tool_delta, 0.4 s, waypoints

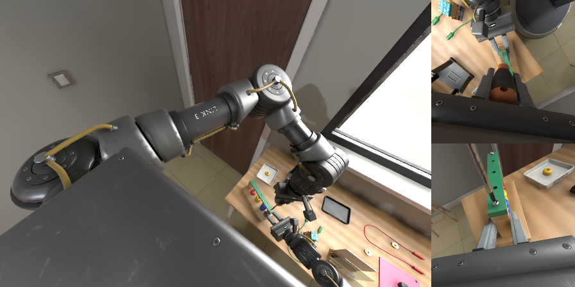R 272 794 177, -37 47 80, 91 0 42, 24. L 270 599 179, 0 100 0, -99 0 11, 33. Base. Camera 867, 0 78 62, 100 0 0

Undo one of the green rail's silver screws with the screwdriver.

R500500500500500500494 L500500506500499478467 B500500500
